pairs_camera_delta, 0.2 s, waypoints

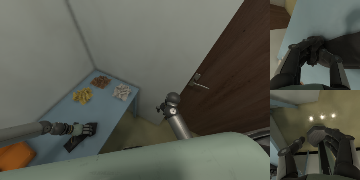R 217 182 757, 0 57 82, 85 43 -29, 57, tips 0 -38 145, 23 36 147, 0 36 147, -23 36 147. L -362 328 779, 49 40 77, -84 45 30, 6, tips 0 9 144, 23 -7 146, 0 -15 147, -23 -8 146. Base. Head -9 54. Camera 1657, 0 -58 -81

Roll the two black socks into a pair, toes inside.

R: position x=+0 y=+0 z=+0 grip=+1 thumb thumb_x=+0 thumb_y=+0 thumb_z=+0 index index_x=+0 index_y=+1 index_z=+0 middle middle_x=+0 middle_y=+0 middle_z=+0 ring ring_x=+0 ring_y=+0 ring_z=+0 | L: position x=-3 y=+1 z=-1 rotation rx=-2.0 ry=-6.4 rz=+4.6 grip=+6 thumb thumb_x=+0 thumb_y=+6 thumb_z=+2 index index_x=+0 index_y=-7 index_z=+1 middle middle_x=+0 middle_y=+1 middle_z=-1 ring ring_x=+0 ring_y=-6 ring_z=+1 | base forward=+0 left=+0 turn_left=+0.0
